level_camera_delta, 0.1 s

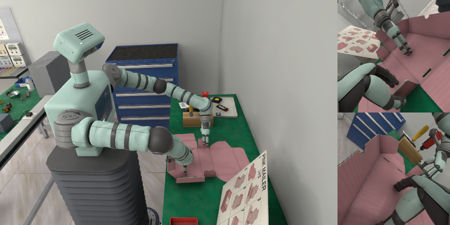R 46 902 869, 2 100 2, 32 -3 95, 81, tips 13 -8 102, 17 89 104, 3 90 105. L 148 866 1015, 0 100 0, -2 0 100, 28, tips 13 -18 104, 17 -56 105, 4 -60 105. Base. Camera 1745, -3 55 84, 100 6 0

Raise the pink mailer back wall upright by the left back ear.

R499510500497500502500t500502501i500500500m499500501 L501501500500500500492t500496500i500505500m500505500 B500500500
